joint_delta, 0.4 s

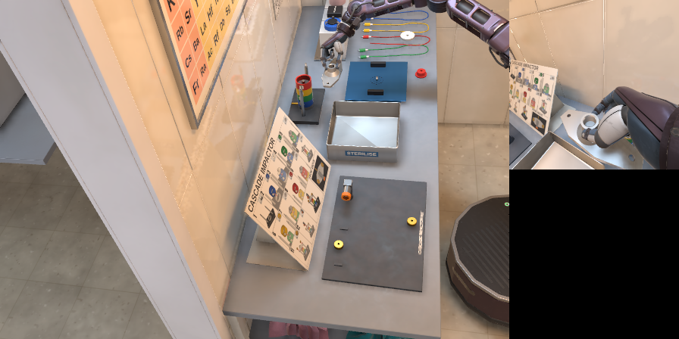R joints -34 111 9 60 -9 45 166, 521 -510 992, 28 62 -73, 91 -41 0, 13, tips 12 22 104, 12 56 105, 6 37 53, -9 36 47, -18 35 43. Torso joints 572. Base. Camera 1132 860 2142, -13 -67 -73, -92 35 -15

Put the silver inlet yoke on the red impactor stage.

R503500498502498499502487t507539480i508463478m500500500r500500500l500500500 B474406529
